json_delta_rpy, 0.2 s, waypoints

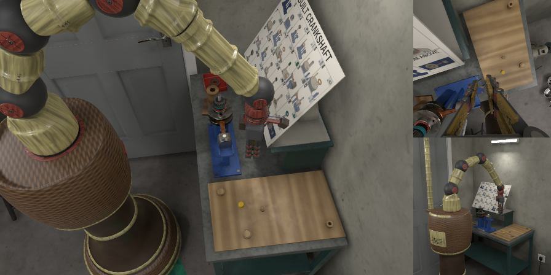R 601 -238 222, 0 0 -100, -54 -84 1, 21. Base. Camera 302 -709 1096, 17 55 -82, 92 -39 -7

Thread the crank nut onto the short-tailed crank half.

{"arm": {"position": {"x": -11.4, "y": 43.5, "z": 38.5}, "rotation": {"roll": 0.5, "pitch": 0.2, "yaw": 4.0}, "grip": 0.11}}
